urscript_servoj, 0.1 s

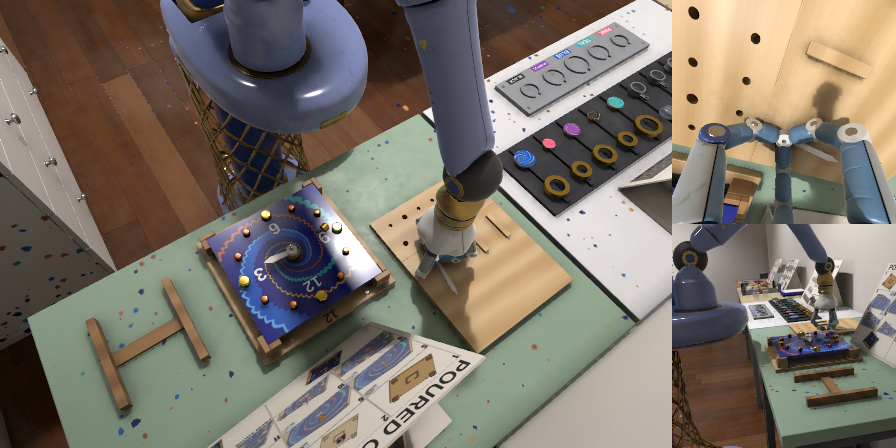R joints -5 49 0 99 0 31 15, 540 46 13, 1 0 -100, 99 -17 1, 12, tips 0 -14 132, 12 7 131, -12 6 132. Torso joints 587. Base. Camera 721 -294 715, -41 29 -86, 55 83 1
servoj([-0.0903, 0.8569, 0.0051, 1.7286, -0.0014, 0.5495, 0.2611])
rq_move(233)
set_thumb([0.000, -0.014, 0.132])
set_index([0.012, 0.007, 0.131])
set_middle([-0.012, 0.006, 0.132])
set_torso([0.587])
set_base([0.000, 0.000, 0.0000])

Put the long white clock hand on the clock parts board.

servoj([-0.0901, 0.8559, 0.0053, 1.7271, -0.0010, 0.5535, 0.2610])
rq_move(255)
set_thumb([0.000, -0.015, 0.132])
set_index([0.011, 0.007, 0.131])
set_middle([-0.011, 0.006, 0.132])
